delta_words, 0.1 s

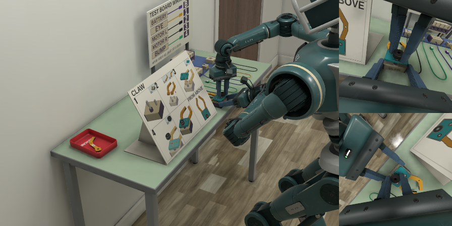R 202 936 1768, 0 100 -1, -91 0 -42, 24. L 214 974 1762, -80 40 44, 48 1 87, 63. Base. Camera 999, -2 50 86, 100 3 0

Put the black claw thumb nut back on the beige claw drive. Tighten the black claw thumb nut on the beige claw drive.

R down 5 close 24 L right 0 close 10 B500500500
